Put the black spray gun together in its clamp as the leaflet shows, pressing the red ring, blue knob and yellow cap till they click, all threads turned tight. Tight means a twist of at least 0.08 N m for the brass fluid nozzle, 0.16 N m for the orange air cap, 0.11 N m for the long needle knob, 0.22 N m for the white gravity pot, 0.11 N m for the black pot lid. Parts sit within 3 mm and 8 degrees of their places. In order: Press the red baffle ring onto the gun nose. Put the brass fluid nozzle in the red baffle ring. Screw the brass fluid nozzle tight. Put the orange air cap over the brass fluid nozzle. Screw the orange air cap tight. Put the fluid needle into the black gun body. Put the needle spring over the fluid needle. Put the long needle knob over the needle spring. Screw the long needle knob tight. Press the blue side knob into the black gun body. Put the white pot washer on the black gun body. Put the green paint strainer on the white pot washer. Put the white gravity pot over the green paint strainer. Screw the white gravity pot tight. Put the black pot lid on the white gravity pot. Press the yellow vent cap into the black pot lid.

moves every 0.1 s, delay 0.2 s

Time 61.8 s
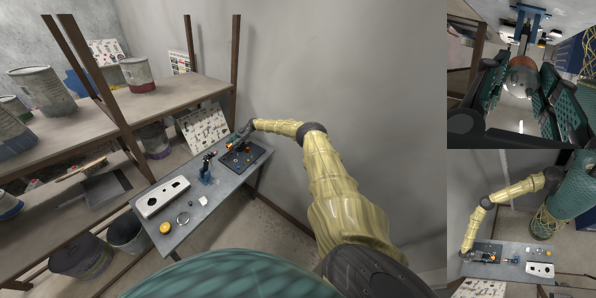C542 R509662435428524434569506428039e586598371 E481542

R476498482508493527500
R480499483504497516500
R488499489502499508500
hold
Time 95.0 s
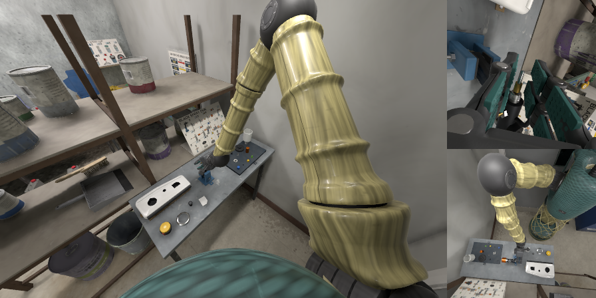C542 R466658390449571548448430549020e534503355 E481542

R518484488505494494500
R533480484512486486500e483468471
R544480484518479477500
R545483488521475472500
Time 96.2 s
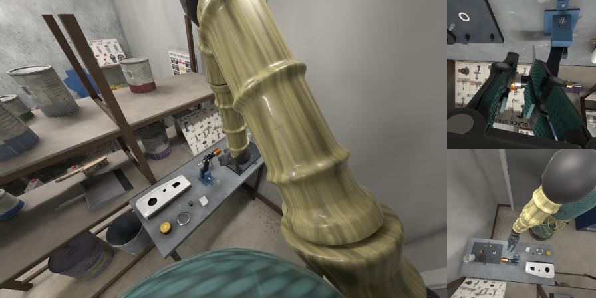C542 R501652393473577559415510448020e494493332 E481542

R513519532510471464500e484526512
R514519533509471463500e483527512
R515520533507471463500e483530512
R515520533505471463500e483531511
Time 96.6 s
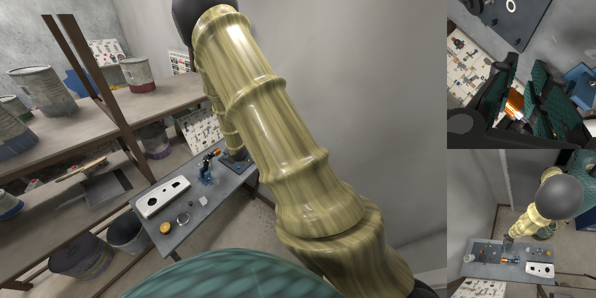C542 R508661409488577563469558424020e489504338 E481542

R514520533504471462500e482532510
R514520533503471462500e481534509
R514520532501471462500e481536509
R515520532499472462500e481537508
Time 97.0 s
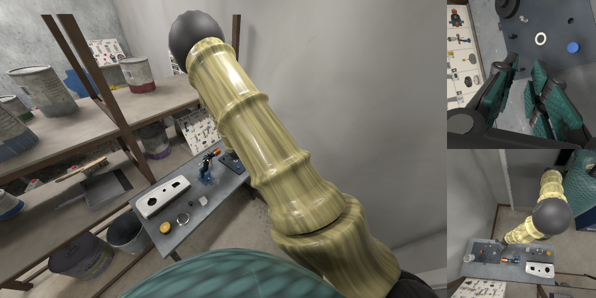C542 R514668421500576565529562427020e483517342 E481542

R514520533498472462500e481540507
R513520533496473463500e481543506
R513520531496475465500e481545505
R511520526497483475500e489538507
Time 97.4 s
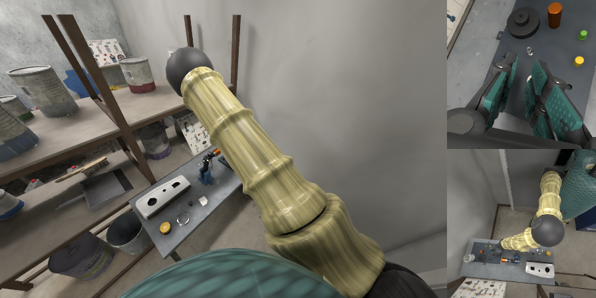C542 R521677435514573567582529451020e476533346 E481542

R507518520498491487500
R504511512
R501505503500499498500
hold
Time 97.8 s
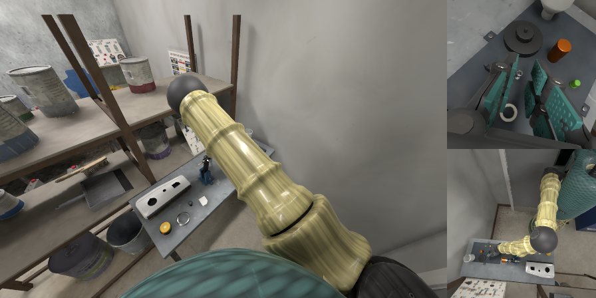C542 R525685446521571567596500470020e474545349 E481542

hold
R502506506
R504512512500501501500
R504515514
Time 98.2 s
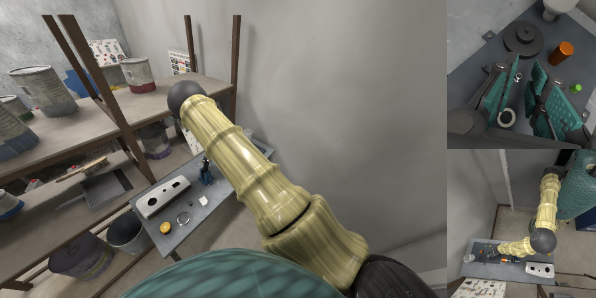C542 R525685446521571567596499471020e474547350 E481542

R503513513
R502507507
R501501502500500500480
hold
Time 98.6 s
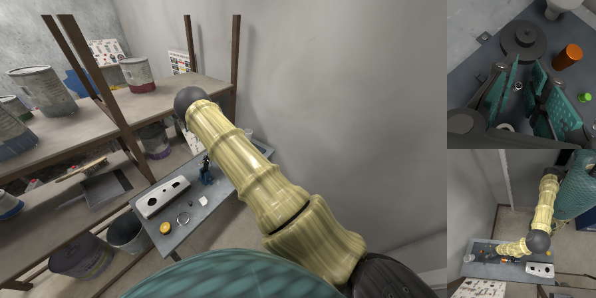C542 R526691452521571567595500470020e476552353 E481542

hold
hold
R500499500
R500496500
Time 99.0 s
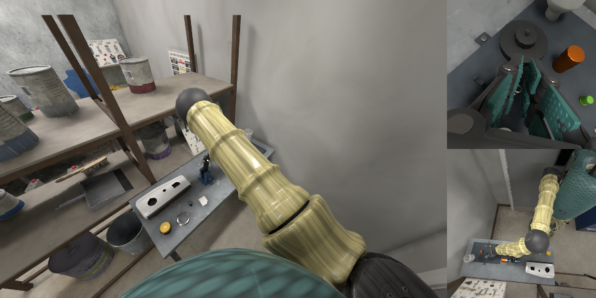C542 R527691452521571567595500470009e477552353 E481542

R499491499501500501500
R497485495503504506500
R494481489505510513500
R488484481507518523500e522463503
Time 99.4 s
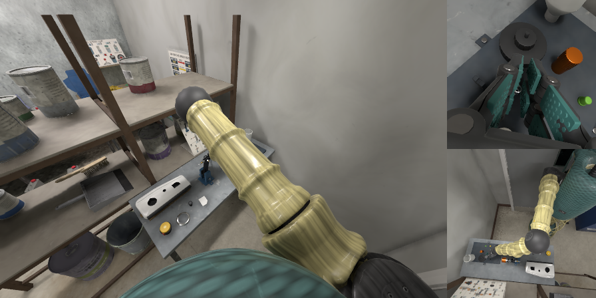C542 R527689451521571567595501469009e477548352 E481542

R484489473509525532500e533460507
R481492468510528537500e542461510
R478491465509528538500e549462511
R476490461507528538500e555465512
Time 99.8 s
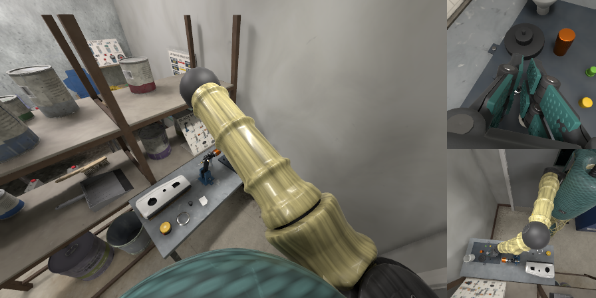C542 R521682442515569570574539445009e488533354 E481542

R475490459506528538500e558470512
R475490458505529538500e560477512
R474490456504530538500e560483512
R473489455503530537500e560492513
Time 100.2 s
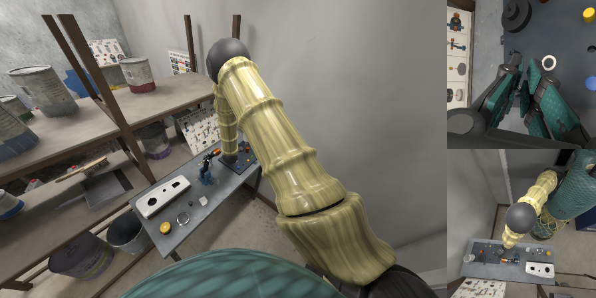C542 R511678425508568573514572432009e511520359 E481542

R473489456503531537500
R473490456502532537500
R472490455502532536500
R468489455502532536500e535522513
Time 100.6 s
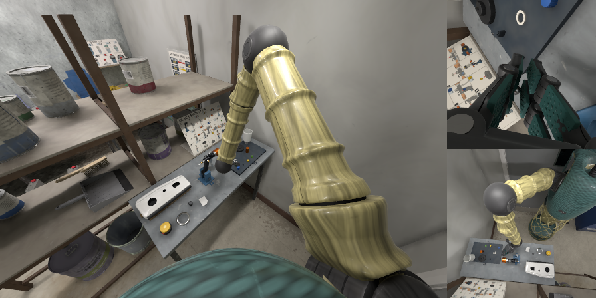C542 R500673406505568573446563445009e533519364 E481542

R464488456503533535500e526528514
R458489460503533535500e511533514
R451489467505533534500e495536514
R447489476506534533500e483539512
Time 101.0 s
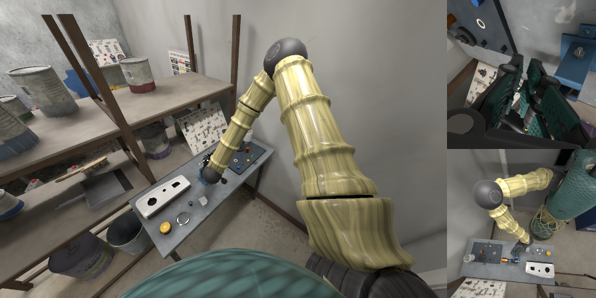C542 R485668387506568573404524485009e543529369 E481542

R445491485508535531500e475540511
R449493494509535529500
R457495501510534527500
R474496509509527521500
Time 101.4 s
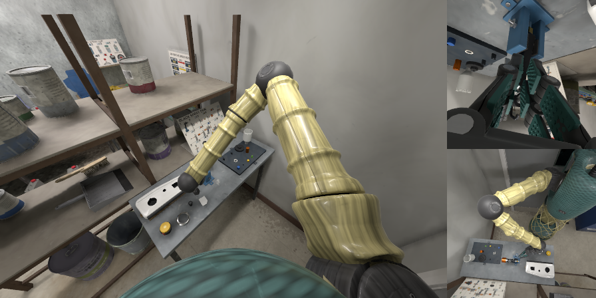C542 R461663378514565575413472541009e534545374 E481542

R490498513506518513500
R499499510503509507500
hold
hold
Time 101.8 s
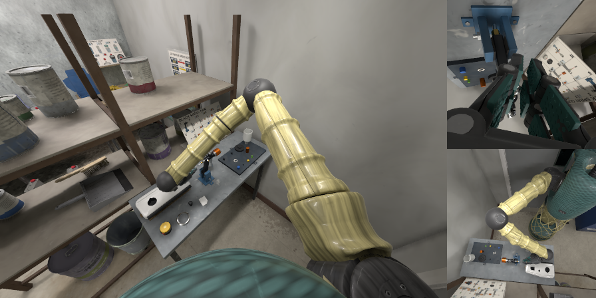C542 R454661382523562575436451560009e530553375 E481542

hold
hold
R501500501
R502501502
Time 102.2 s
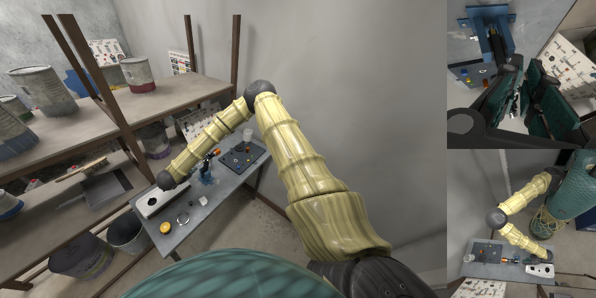C542 R454661382523562575437450560009e530553375 E481542

R503501503
R504500505
R505499506
R506499505
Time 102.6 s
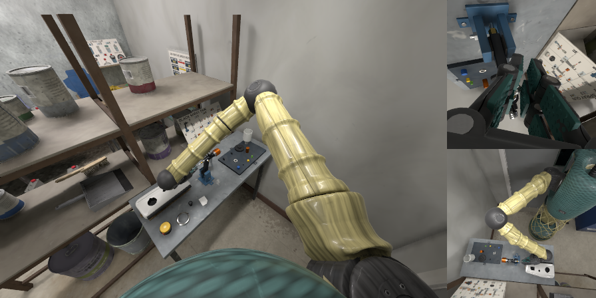C542 R455662383523562575437451560009e532553375 E481542

R504500503
hold
hold
hold
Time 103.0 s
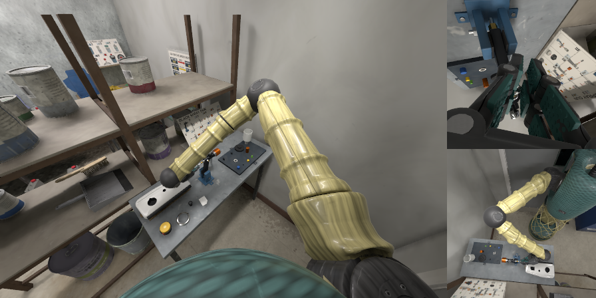C542 R457662385523562575437451560009e533553375 E481542

R502499502
R505499505
R506500506
R505500506
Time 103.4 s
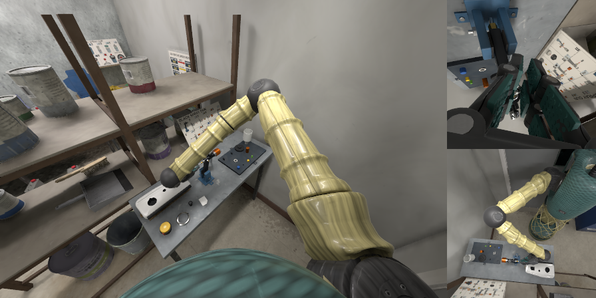C542 R458662386523562575437451560009e535552375 E481542

hold
hold
hold
R501500501500500500513
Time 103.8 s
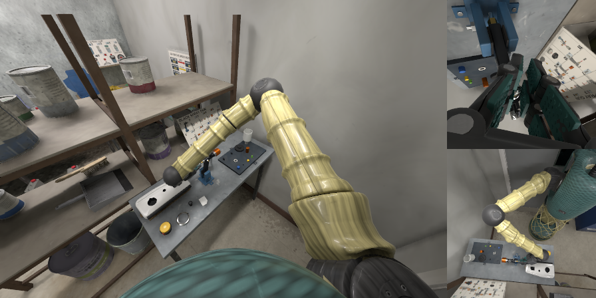C542 R459662388523562575437451560009e536552375 E481542

hold
hold
hold
R500495495500499498515
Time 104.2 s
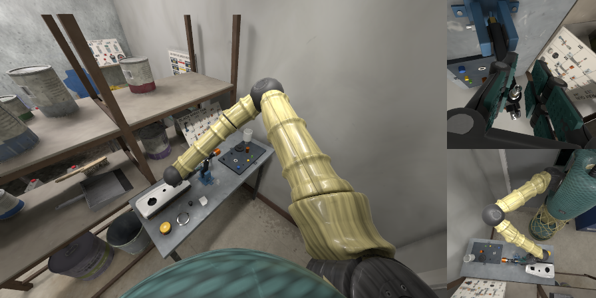C542 R460662388523562575437451560022e536552375 E481542

R500486488498498496500e500490498
R509477489493495491500e512480497
R526471499486491483500e528467494
R540470511483490481500e543462492
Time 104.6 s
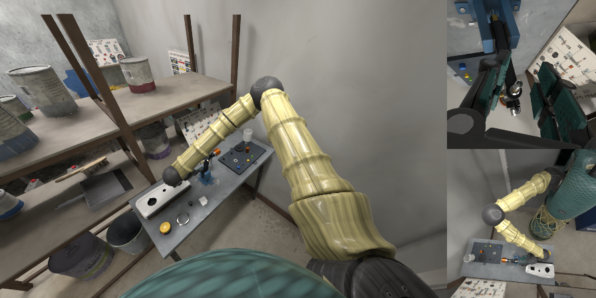C542 R460658385523563574433455559037e538547374 E481542

R548473518483493484500e552468491
R550480524484496487500e554477491
R550489530483498489500e551487491
R548499535483500492500e547497493
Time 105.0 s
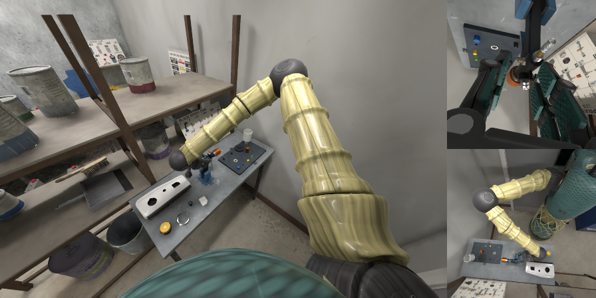C542 R477646390531572562419486556037e558534371 E481542

R545507538483500494500e541505495
R542513540483500496500e535512497
R539517540483500498500e530518499
R537520540484500500500e526520500
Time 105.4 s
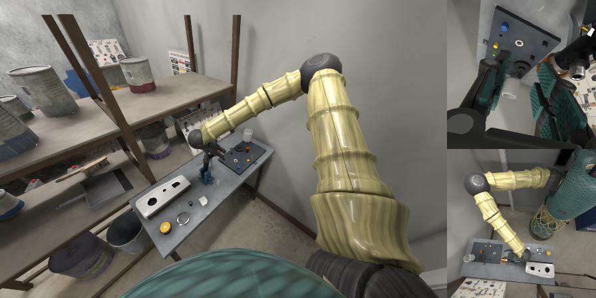C542 R497647406539582543417510555037e577535369 E481542

R536521540485500502500e524522500
R536521541486499504500e525524499
R536521541487498506500
R536521541488497507500
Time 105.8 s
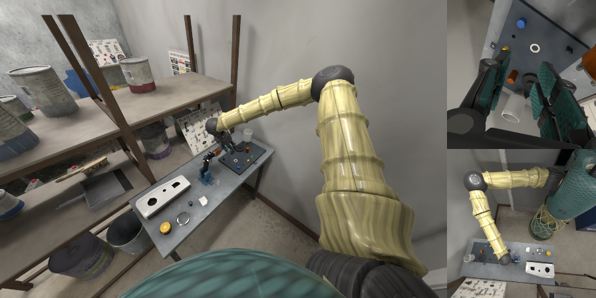C542 R513656423538590522417523551037e588545369 E481542

R535521540490497508500
R535521540492497510500
R535521541493496511500
R534521539495493513500
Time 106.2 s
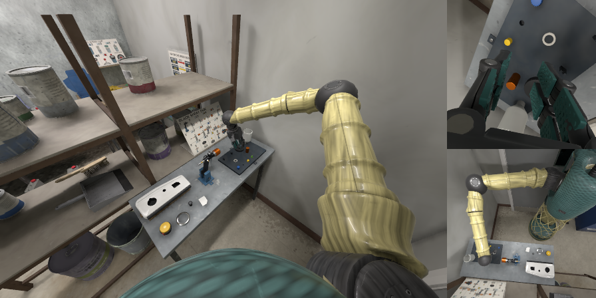C542 R531666443525597505412521543037e595556368 E481542

R531521536496490516500
R523520527498490515500
R512521515500494510500
R503517505501497504500
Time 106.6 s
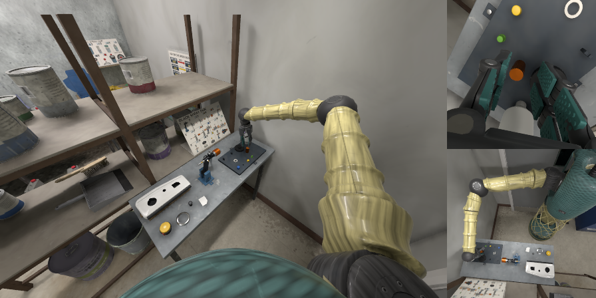C542 R543674458507600499406507533037e601569367 E481542

R499508501501499501500
hold
hold
hold
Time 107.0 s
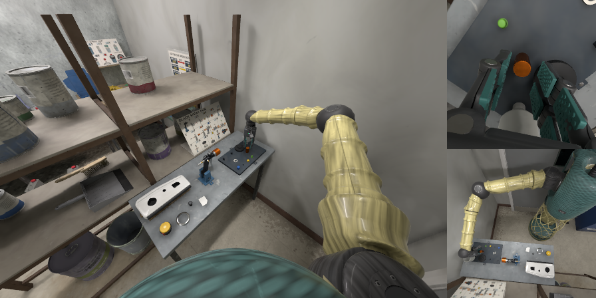C542 R545680460500600499404501529037e602572367 E481542

hold
hold
R498499499
R498499499
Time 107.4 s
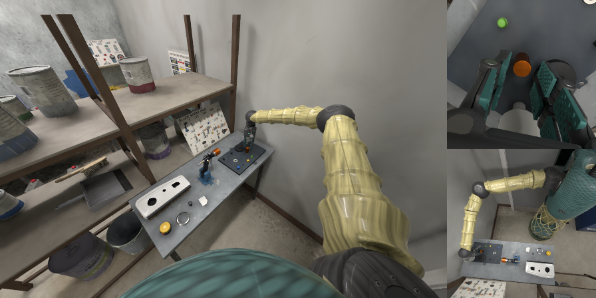C542 R545680460500600499404501529037e602572367 E481542

R498499499
hold
hold
R501509499
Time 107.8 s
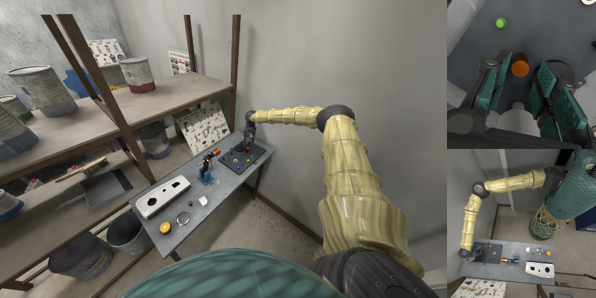C542 R545680460501600500404501529037e602572367 E481542

R501520499500500501500
R501525500
R500521501
R499512499
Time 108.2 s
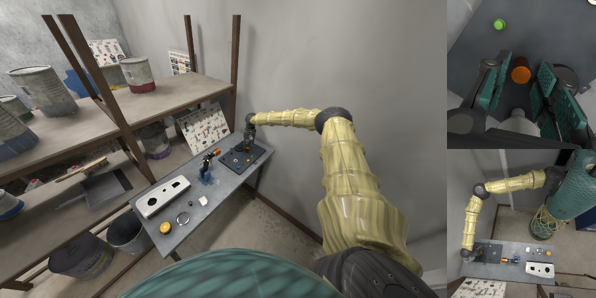C542 R545687460500600499404500529037e601576368 E481542

R499502499501500500463
hold
R500499499
hold
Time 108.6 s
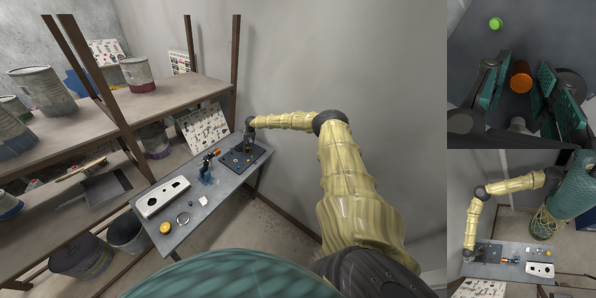C542 R545690460500600500404500529025e600577368 E481542

R499498499500499500500
R497489496501498499500
R493479491503495497500
R483478476506487493500
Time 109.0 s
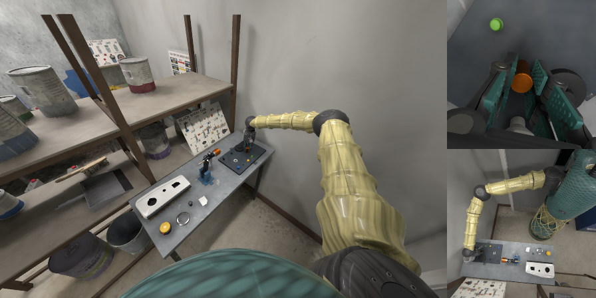C542 R545689459500600500404500528021e601576368 E481542

R473484461509478488500
R465488453511474483500
R463488450510473481500e485472504
R463489449508473479500e476475507
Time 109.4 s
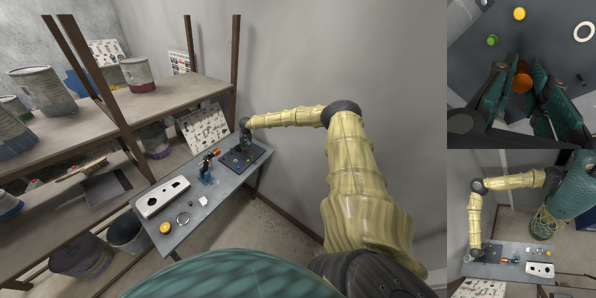C542 R533681443516597518402517496021e603564366 E481542

R464489449507473477500e465475510
R463488450506474475500e452475513
R463488450505476474500e440477514
R463488449504478472500e429479514
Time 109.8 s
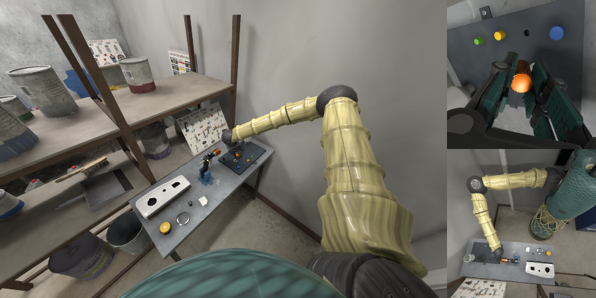C542 R519676423533587537418546467021e589553370 E481542

R463488449503479471500e419484512
R463488450502480470500e413488508
R464489451501482469500e418499505
R465489452499485469500e417505500
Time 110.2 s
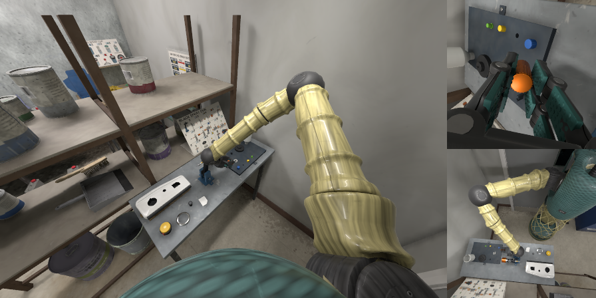C542 R502671399552564557463577447021e558545374 E481542

R465490453498487469500e414505494
R461489459498488469500e412507488
R457490465498490468500
R451490473497492468500
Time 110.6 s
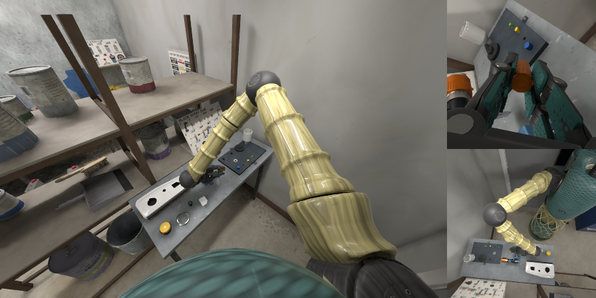C542 R487666381562540567510581442021e523547372 E481542

R443491484496493467500e418516472
R439491495496495468500e426518469
R441493502497497472500e432516466
R454494507498498478500e442507465
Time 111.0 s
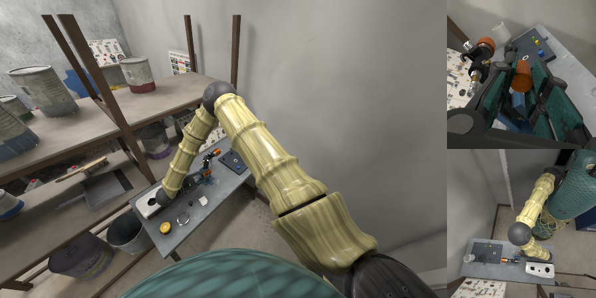C542 R466662376568516572547566441021e488553360 E481542

R475495513498498485500e461499473
R492497513499498491500
R500498508499499497500
hold
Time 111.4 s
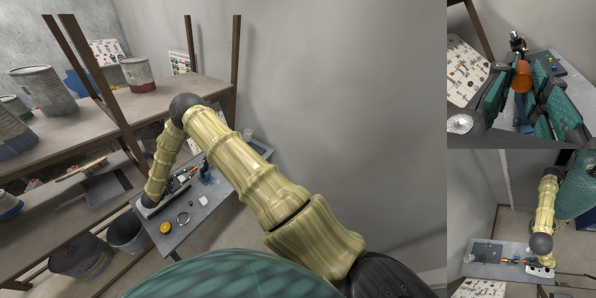C542 R454660380569500573563550441021e472555350 E481542

hold
hold
hold
hold
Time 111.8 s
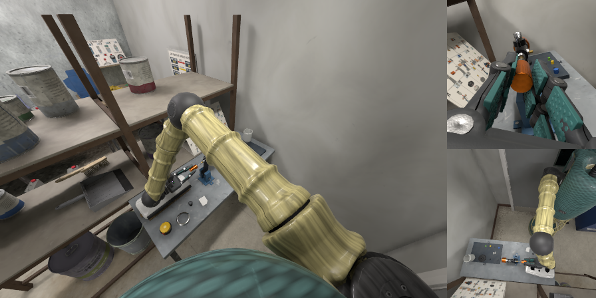C542 R454660381568501573563550441021e472554350 E481542

R502501501
hold
R501500500
hold
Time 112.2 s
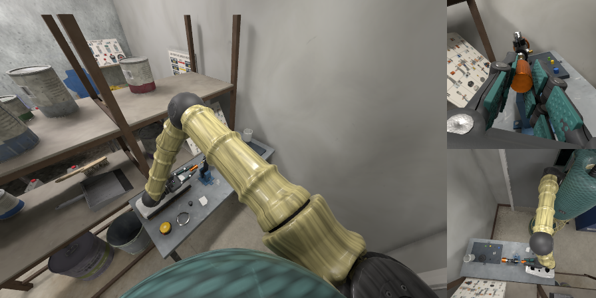C542 R454661381568501573563550441021e472554350 E481542

hold
R500500501501501500500
R501500503501501499500
R503500505
R506500507
R510500510
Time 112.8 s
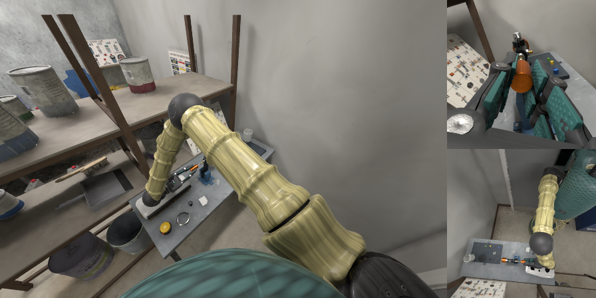C542 R455661382569499572563550440021e472555350 E481542

R512500512e501492499
R513499513e494489493
R512499512e497489495
R509499510
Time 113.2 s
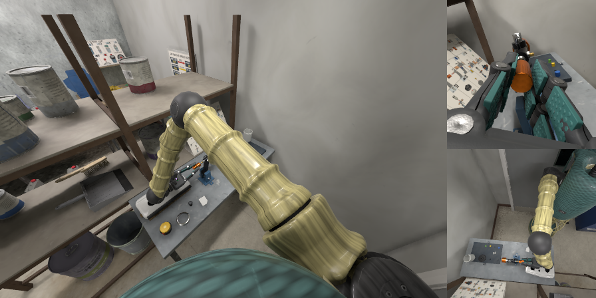C542 R459661386569499573563550441021e471552349 E481542

R507499508
R504500504
hold
R502500502
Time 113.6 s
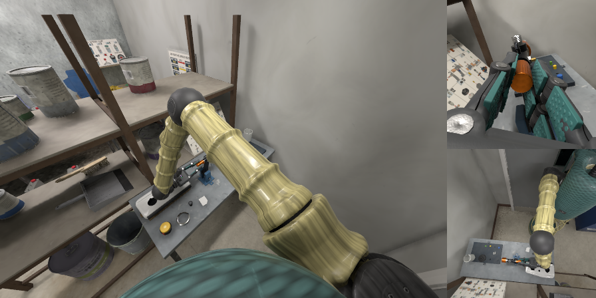C542 R462660390569500572563550440021e472551350 E481542

hold
R502500502502500503500
R502500502515500515500
R502500502528500529500
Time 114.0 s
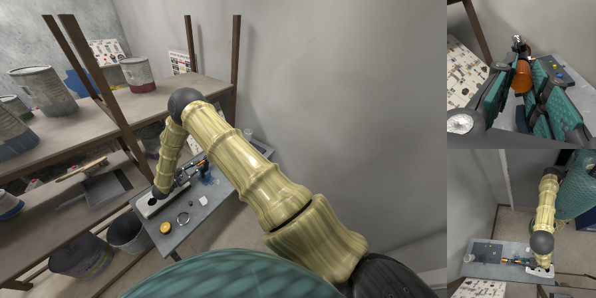C542 R462660390569500572563550441021e473551350 E481542

R502500502534500536500
R502500502535500537500
R502500502536500538500e513504510
R502500502537500539500
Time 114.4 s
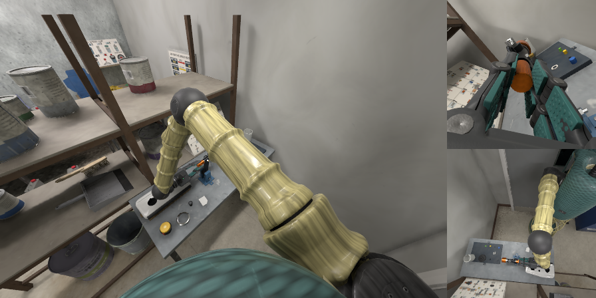C542 R462660390569500572532590469021e475552352 E481542

R502500502537500539500
R502500502537500539500
R502499502537500539500e515507511
R502499502536499538500
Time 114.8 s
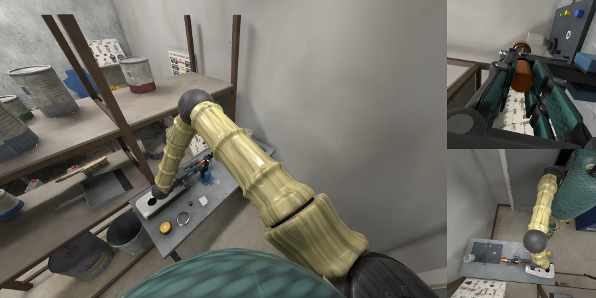C542 R462660390569500572477595522021e480554356 E481542

R502499502536499538500e510504507
R502499502536500538500e506502504
R502499502536500538500e504499502
R502499502535499537500e502499501
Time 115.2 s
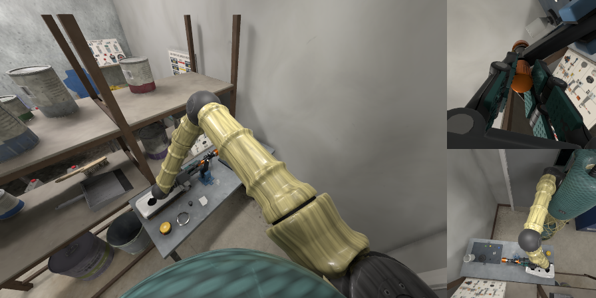C542 R462661390569501572435545561021e484557359 E481542

R502499501535499537500e501497500
R502499501536499538500e501497500
R502499501536499537500e500500500
R502499501535499537500e500499500
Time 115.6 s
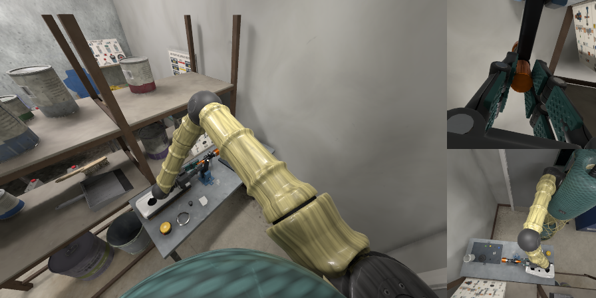C542 R462660390569501573431472566021e484556359 E481542

R502500501535499537500e499498499
R502500500536500537500e499499499
R501500500536500538500e500500500
R501500500536500537500e500500500
